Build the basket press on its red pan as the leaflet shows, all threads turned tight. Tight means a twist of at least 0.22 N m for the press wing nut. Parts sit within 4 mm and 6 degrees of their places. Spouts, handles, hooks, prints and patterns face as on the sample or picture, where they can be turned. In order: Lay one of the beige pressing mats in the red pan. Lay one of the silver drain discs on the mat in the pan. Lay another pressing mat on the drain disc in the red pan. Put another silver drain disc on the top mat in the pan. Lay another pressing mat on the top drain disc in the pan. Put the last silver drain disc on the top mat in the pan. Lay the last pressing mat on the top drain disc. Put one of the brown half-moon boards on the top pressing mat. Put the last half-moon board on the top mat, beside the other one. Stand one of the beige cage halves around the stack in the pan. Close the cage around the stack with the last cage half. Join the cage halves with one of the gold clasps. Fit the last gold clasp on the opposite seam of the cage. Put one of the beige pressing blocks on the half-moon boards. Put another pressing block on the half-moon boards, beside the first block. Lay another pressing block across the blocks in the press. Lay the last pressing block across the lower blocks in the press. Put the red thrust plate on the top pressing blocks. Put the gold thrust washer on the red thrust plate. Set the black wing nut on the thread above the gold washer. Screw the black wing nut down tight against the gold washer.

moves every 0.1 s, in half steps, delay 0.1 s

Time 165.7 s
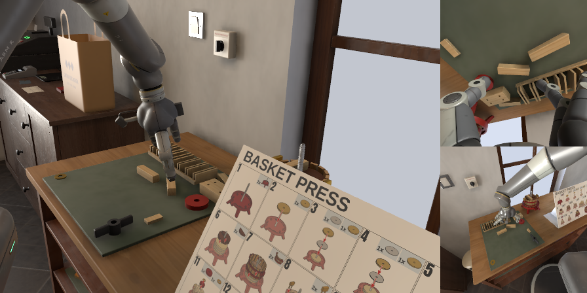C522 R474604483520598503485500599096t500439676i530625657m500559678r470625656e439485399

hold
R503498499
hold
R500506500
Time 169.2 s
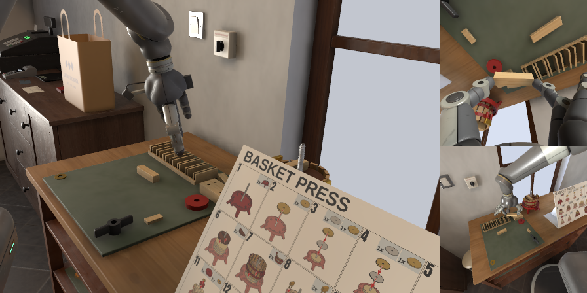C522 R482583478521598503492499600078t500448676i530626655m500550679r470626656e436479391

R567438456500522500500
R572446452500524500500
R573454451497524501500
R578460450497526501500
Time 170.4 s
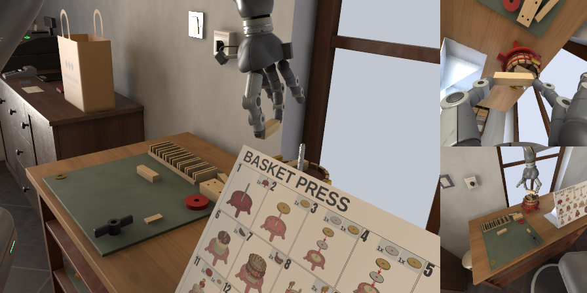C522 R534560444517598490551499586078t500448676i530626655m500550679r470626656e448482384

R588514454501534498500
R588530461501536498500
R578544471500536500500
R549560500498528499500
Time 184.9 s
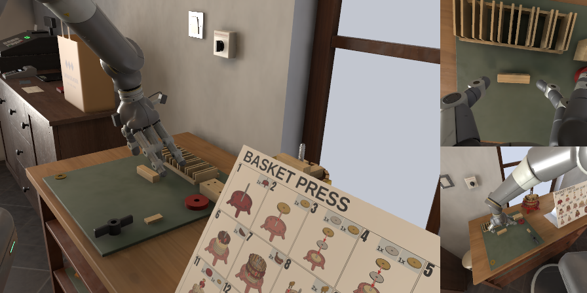C522 R456607498515598514567500426097t500439676i530625656m500559678r470625657e419485410

R500544500
R498536499
R498524499
R500512500
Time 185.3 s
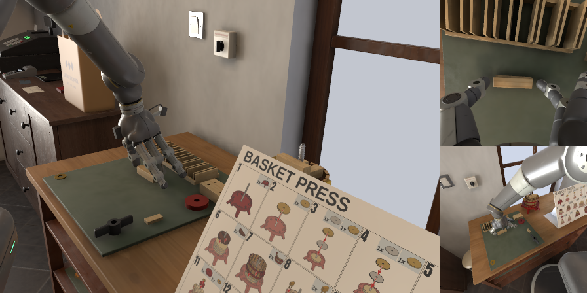C522 R456616498515598513568500426097t500439676i530625656m500559678r470625657e420488414

hold
hold
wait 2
Rt500507500i500501499m500489500r500501499
Rm500485500
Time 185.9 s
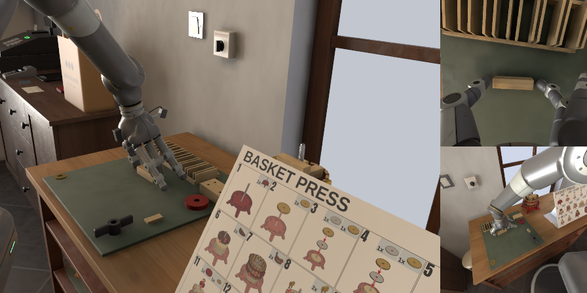C522 R457617498515598513568500426097t500439676i530625656m500559678r470625657e420489414

Rt500506500i500501499m500485500
Rm500487500r500502498
Rt500504500m500487500
Rt500507500m500487500
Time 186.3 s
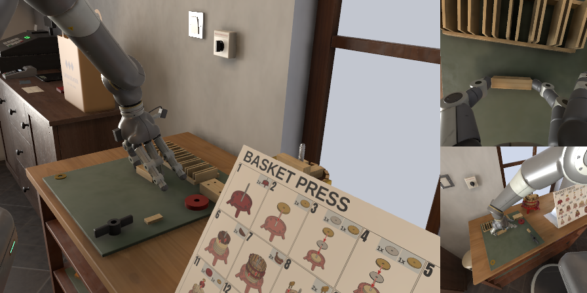C522 R457617498515598514568500426080t500443676i530625656m500546678r470625657e420489414

Rt500510499
Rt500512499
Rt500514499
Rt500515499
hold
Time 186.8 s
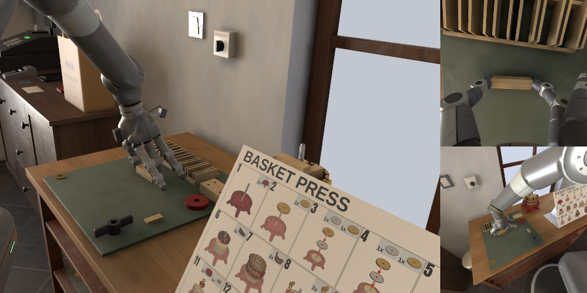C522 R456617498515598513568500426079t500444676i530625656m500546679r470625657e420489414

hold
R507484497
R517464493
R539450486503502499500
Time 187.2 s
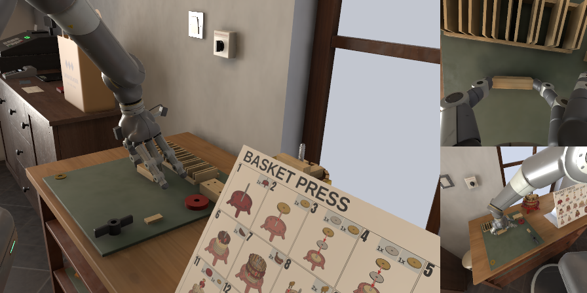C522 R458614498515598513568499426078t500447676i530625656m500549680r470625657e420488414

R559444478
R575444472500502500500
R582446469
R582448469499504502500
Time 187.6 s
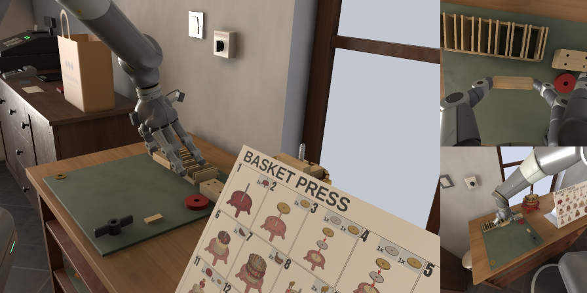C522 R472602492516598514567500425078t500447676i530625656m500549680r470625657e423484407

R582450469
R585452469500502500500
R586456467498502499500
R586456467498504499500
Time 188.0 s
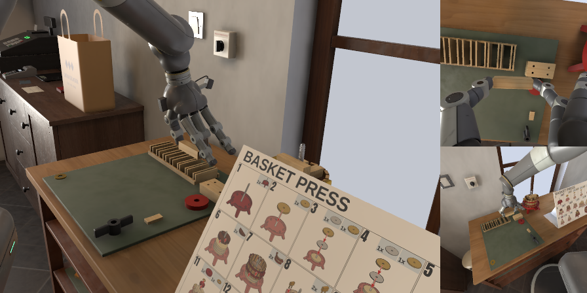C522 R490591485515598514565500424078t500447676i530625656m500549680r470625657e430482401

R586458467
R585458464500502500500
R587460463500504500500
R587460463e539508486
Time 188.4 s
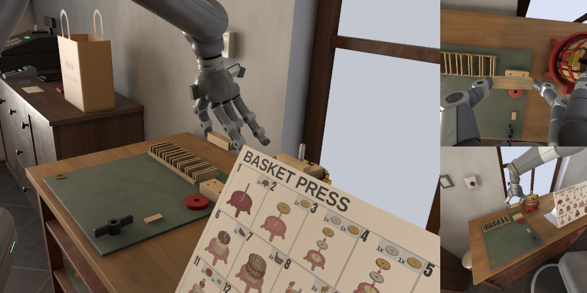C522 R509581477516598513563500423078t500447676i530625656m500549680r470625657e436483398

R587462463501504498500
R588466461
R587468463500502500500
R588468461500504500500
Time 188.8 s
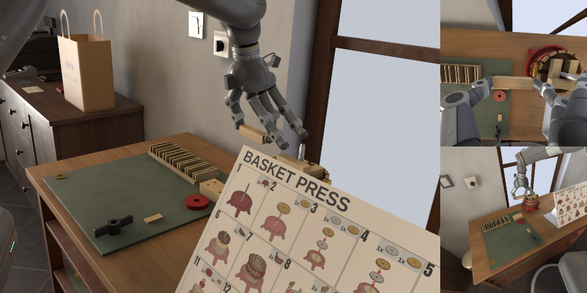C522 R529573469516598513562500421078t500447676i530625656m500549680r470625657e445485395

R588472456
R588478454500502500500
R586488450500504500500
R571510447
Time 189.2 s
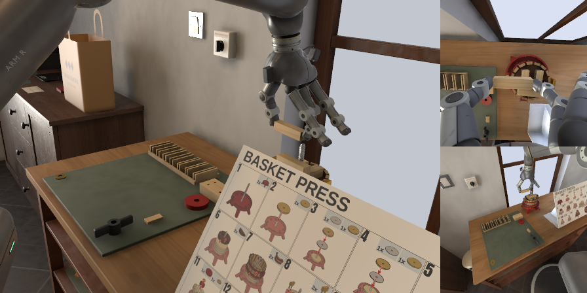C522 R549568459516598512560500420078t500447676i530625656m500549680r470625657e455492395

R551526450501502498500
R524532465
R502530480
R495516494
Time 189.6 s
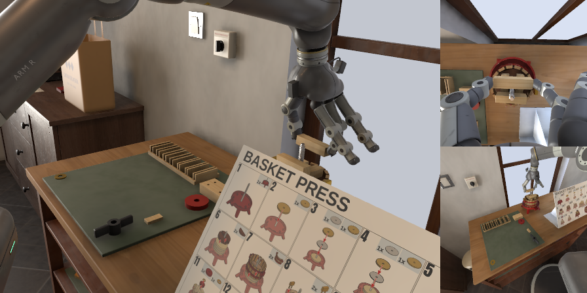C522 R558573450516598512559500419078t500447676i530625656m500549680r470625657e462496392

hold
R498500499498502499500
hold
R500498500500500500500
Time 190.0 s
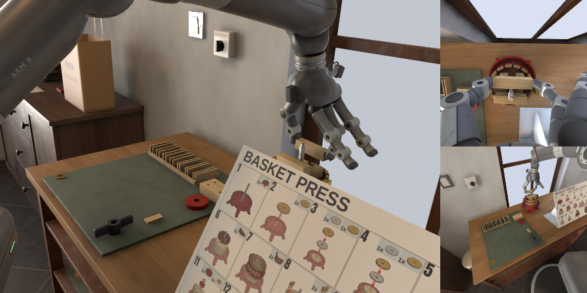C522 R557575449517598512558500419078t500447676i530625656m500549680r470625657e461495391

hold
R500500500
R497502501
R491510499499500497500
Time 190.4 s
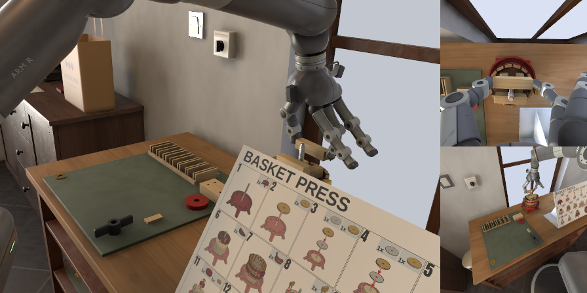C522 R557575449517598512558500419078t500447676i530625656m500549680r470625657e461495391

R488520496498500496500
R489520498
R494518498498500499500
R499516497
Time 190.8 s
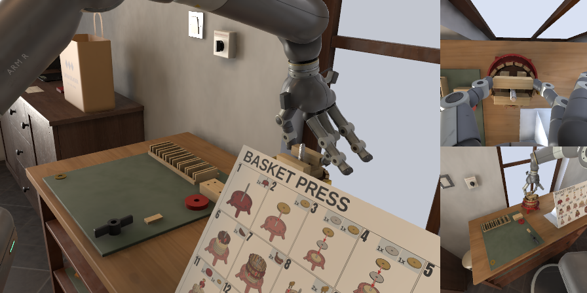C522 R555579449519598511558498419078t500447676i530625656m500549680r470625657e459493391

R498512499
R500508500
hold
hold
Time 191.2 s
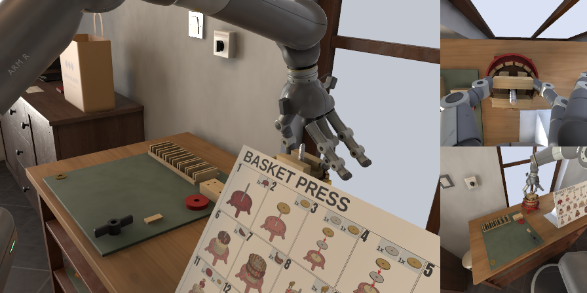C522 R555581449519598511558497419078t500447676i530625656m500549680r470625657e459493392

hold
Rt500499500m500492499r500501499
Rt500501500i500501500m500499500r500501500
Rt500499500m500502500r500501500
R500498500t500499500m500504500
R500482500t500497500m500504500
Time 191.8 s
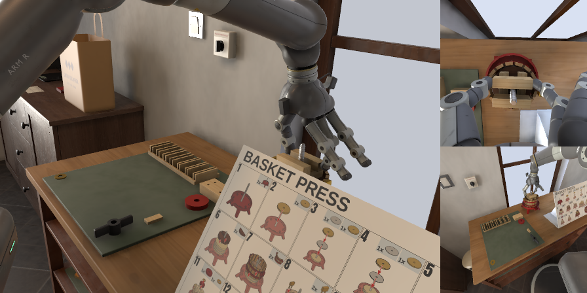C522 R555581449519598511558497419081t500445676i530625656m500550680r470625657e459493392

R498464499t500493500m500508499
R499458497t500494500i500499501r500502498
R501466498t500496500m500505499
R500482500m500502499r500504496
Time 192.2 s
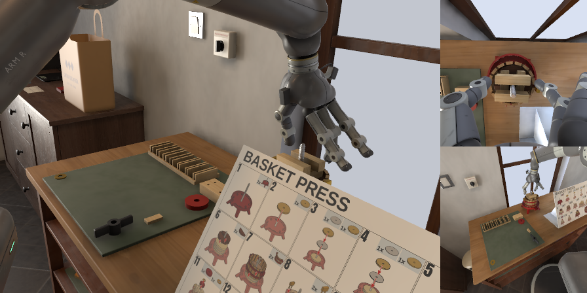C522 R555575448519598511558497419093t500441676i530626656m500557679r470622660e458492391

hold
hold
hold
Rt500489500i500501498m500488500r500506495
R500500500m500485500
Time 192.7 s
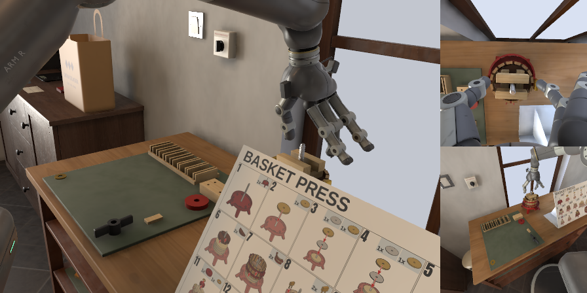C522 R555572449519598511558497419096t500439676i530625657m500558678r470622660e458492391

Rt500490500i500502498m500488501
Rt500493500m500490501r500501499
Rm500490501
Rm500489501
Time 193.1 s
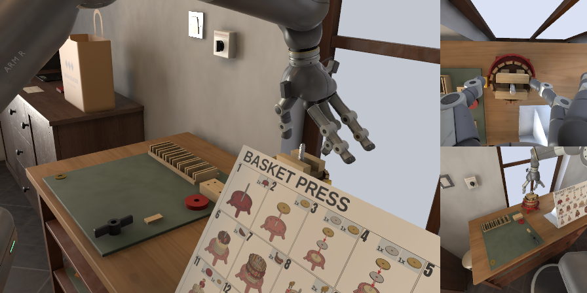C522 R555572449519598511558497419092t500428676i530627655m500543679r470627655e458492391

Rm500489500
Rm500489500
Rm500488499
Rm500489499
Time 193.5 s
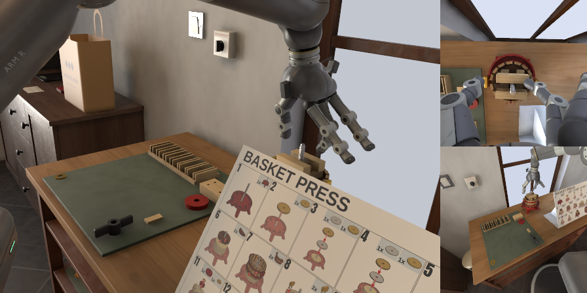C522 R555572449519598511558497419080t500426676i530627655m500530679r470626656e458492391

Rm500489499
Rm500491499
R500496500
R496482499
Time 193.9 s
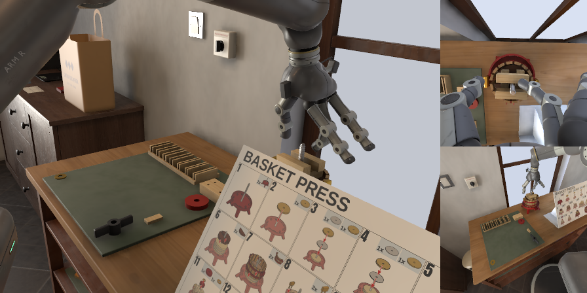C522 R555572449519598511558497419068t500426676i530627655m500518678r470626656e458492391

R487468501m500499500
R459466506498500503500
R432474511495502507500
R416496513494502508500
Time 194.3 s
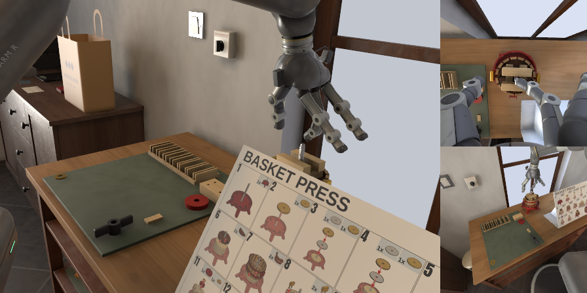C522 R549566449518598510558498419067t500426676i530627655m500516678r470626656e455489390

R410518514493502510500
R413534513493502510500
R415542514494500508500
R417548511496500509500
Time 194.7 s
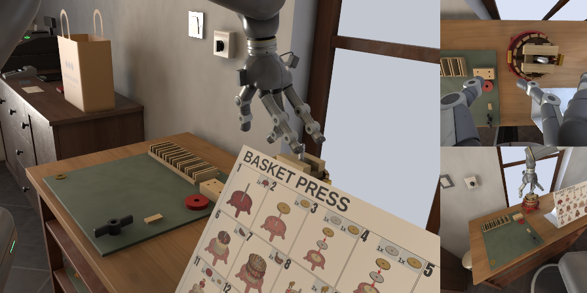C522 R529571452512599505557498418067t500426676i530627655m500516678r470626656e445483390

R420552510496502509500
R424558511494502508500
R428562513495500507500
R433568509495500507500
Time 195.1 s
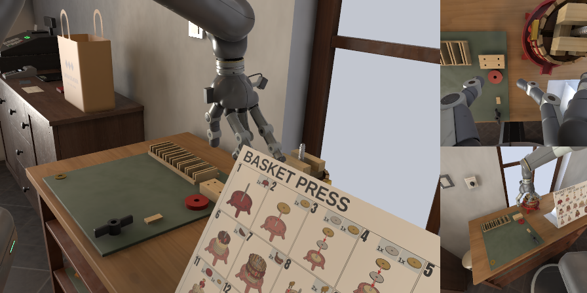C522 R511583455506600502556498417067t500426676i530627655m500516678r470626656e439480391

R439572507495502507500
R450574509498500506500
R464570507499500504500
R479554502
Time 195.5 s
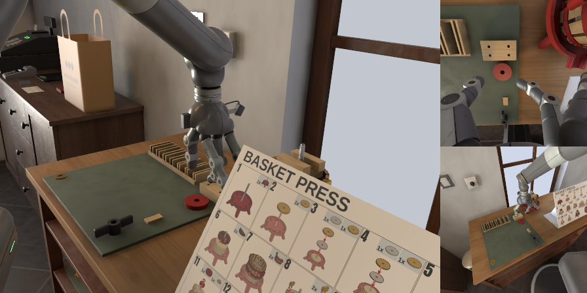C522 R499600457501600499556498417067t500426676i530627655m500516678r470626656e438482395

R492536502
R498516499
hold
R500500500
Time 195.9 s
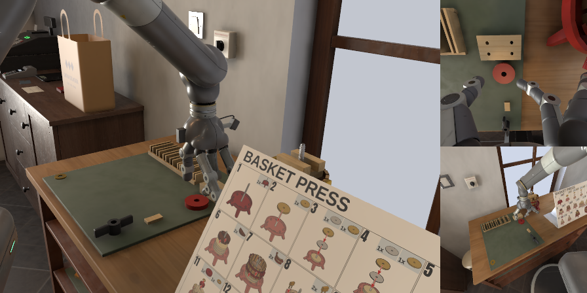C522 R497607457501600499556499417067t500426676i530627655m500516678r470626656e439484397

hold
R500502500
R501516498
R501532498
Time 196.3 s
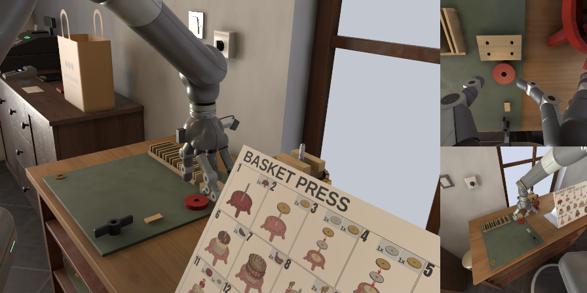C522 R497607457501600499556499417067t500426676i530627655m500516678r470626656e439484397

R500542500499500502500
R500542500
R500534500
R500522500e511508502
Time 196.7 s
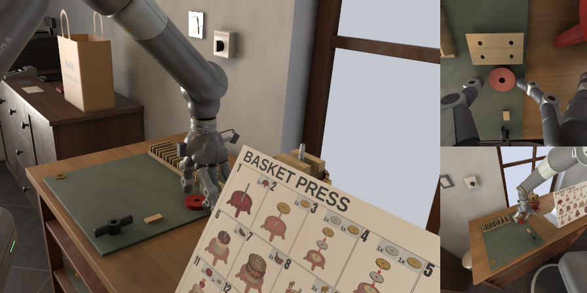C522 R497616457500600498556499417067t500426676i530627655m500516678r470626656e442487401

R498510499e507504497
Re501500498
Rm500501501
Rm500502501
Rt500513500i500498502m500510501r500499501
Rt500521500
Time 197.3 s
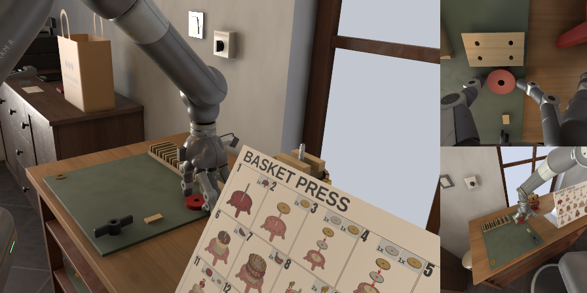C522 R497618457501600499556499417066t500426676i530627655m500516678r470626656e443488401

Rt500520500
Rt500504500m500500501r500499501
Rt500510500i500497502m500483495r500497502
Rt500520499i500494505m500467486r500494505
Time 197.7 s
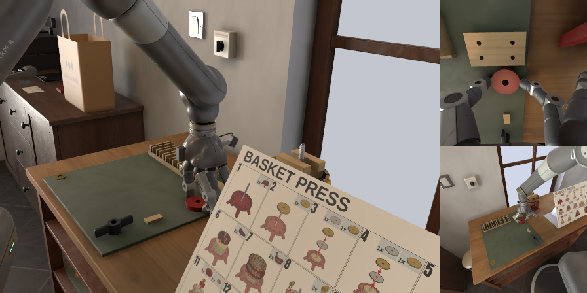C522 R496618457500600499556499417057t500442676i530625657m500522678r470625657e443488401

Rt500531496i500493506m500459478r500493506
Rt500531496i500492506m500462479r500492506
Rt500533496i500492506m500461479r500492506
Ri500492506r500492506
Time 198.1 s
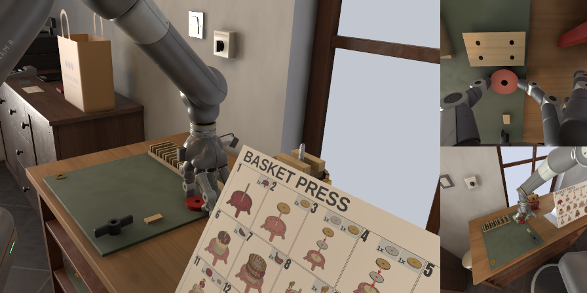C522 R497618457500600499556500417052t500442676i530618663m500518677r470618662e443488401

Ri500492505r500492505
Rt500532496i500492505r500492505
Ri500492505r500492505
Ri500492505r500492505
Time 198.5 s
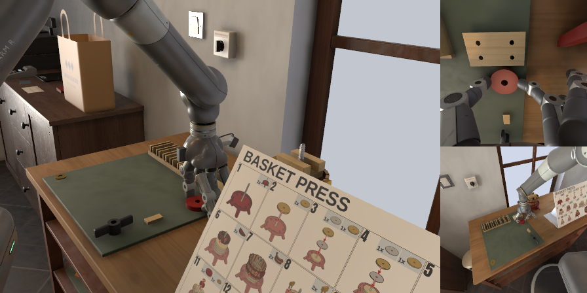C522 R497618457500600499556500417052t500442676i530608670m500518677r470608669e443488401

Ri500492505r500492505
hold
hold
R501484498
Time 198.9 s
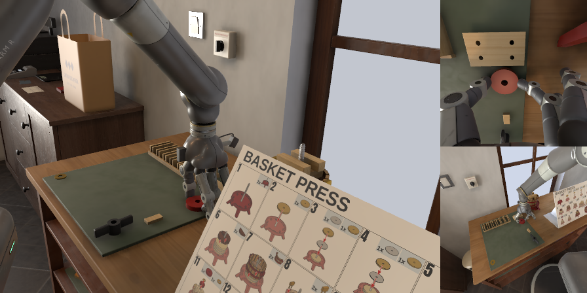C522 R497618457500600499556500417052t500442676i530599675m500518677r470599675e443488401

R500460500500500500500i500500499
R504430501501502498500
R512412496500506500500
R527408489500516500500i500497501m500460478
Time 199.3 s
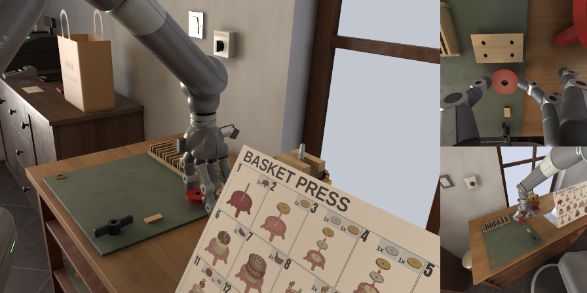C522 R497610457501600500555499417052t500442676i530597675m500518677r470598675e441485398

R545412485500526500500
R557416481499532502500
R564424478499536502500
R569430477500540500500
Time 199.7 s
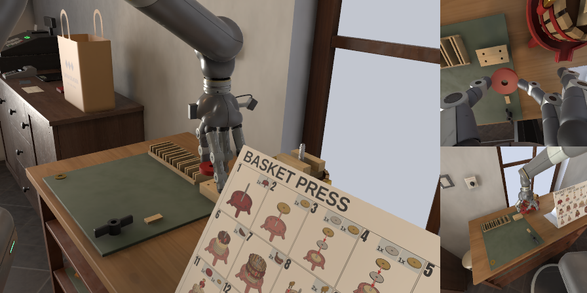C522 R506590454500600499540499408052t500442676i530595676m500518677r470598675e439481393

R572434477500542500500
R576438475500544500500
R579444474500544500500
R581446474500546500500
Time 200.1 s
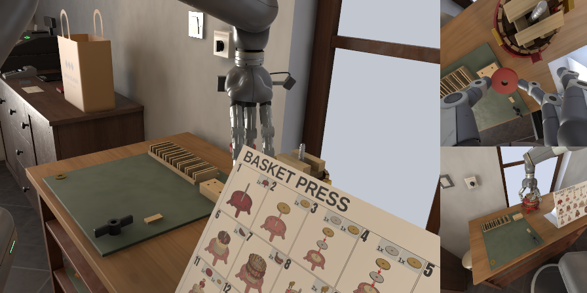C522 R522575449500600499508499400052t500442676i530595676m500518677r470598675e444484393

R583452472500548500500
R581462474500546500500
R576474475500542500500
R554492481498530499500
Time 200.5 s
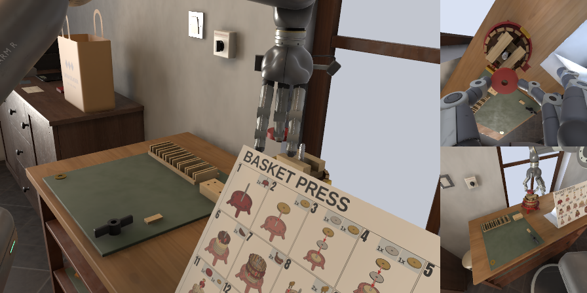C522 R540565443499600499471499404052t500442676i530595676m500518677r470598675e454492396

R530508489499516497500
R512508496501508498500
hold
hold
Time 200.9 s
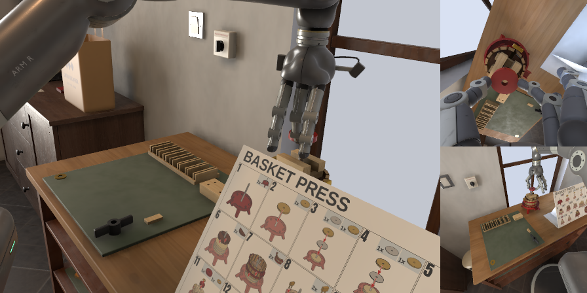C522 R548565440499600499456498410052t500442676i530595676m500518677r470598675e461498397

hold
hold
hold
R501510506501498498500
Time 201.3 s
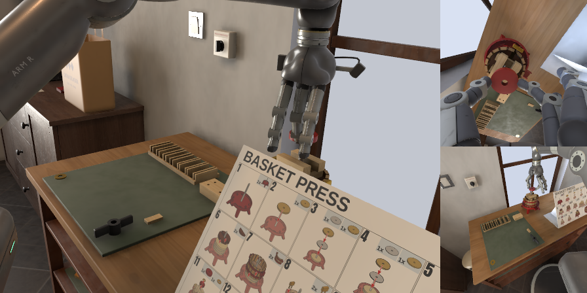C522 R548565440499600499456499410052t500442676i530595676m500518677r470598675e460498397

R505520511
R504524508
R501522503
R498518499
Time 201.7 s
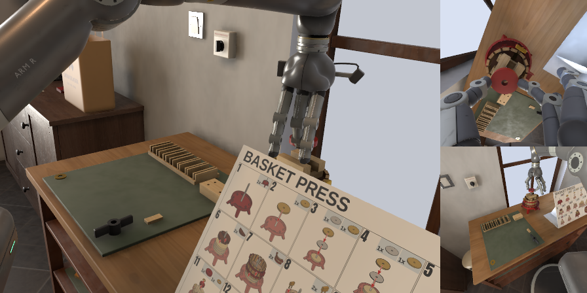C522 R549569442500600499457499410052t500442676i530595676m500518677r470598675e461499398

R500516500
R500518500
R500518500
R498514499
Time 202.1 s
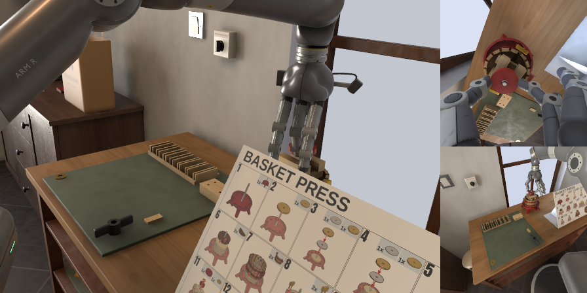C522 R549574442500600499457499410052t500442676i530595676m500518677r470598675e461499398

R499512497
R500506500
hold
R500498500
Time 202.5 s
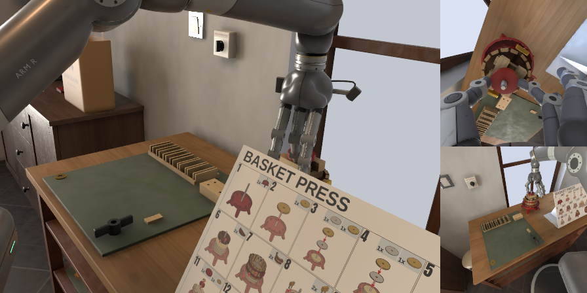C522 R549577442500600499457499410052t500442676i530595676m500518677r470598675e461499398

hold
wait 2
Rt500486499i500514493m500509500r500513492
Rt500482498i500516491m500508499r500516490
Rt500479497i500516491r500516490
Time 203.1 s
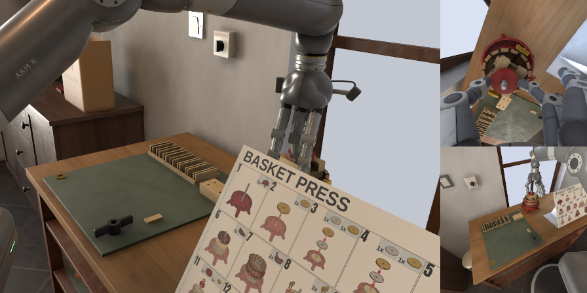C522 R549577442500600499457499410056t500439676i530601673m500519677r470603672e461499398

R500500500t500488498i500515489m500507500r500515489
Rt500502500i500515489m500502501r500513489
Rt500509502i500513490m500499502r500510491
Rt500510502
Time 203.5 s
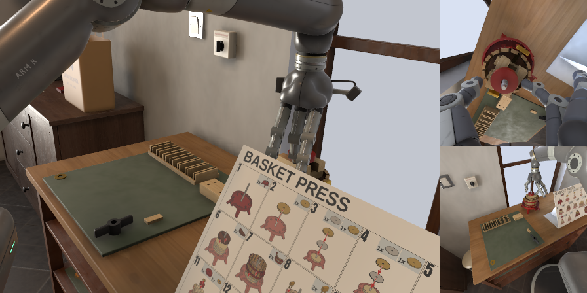C522 R549576442500600499457499410077t500426674i530620661m500526677r470622660e461499398

Ri500504496r500503497
Rm500499500
Rt500502500i500501499
hold
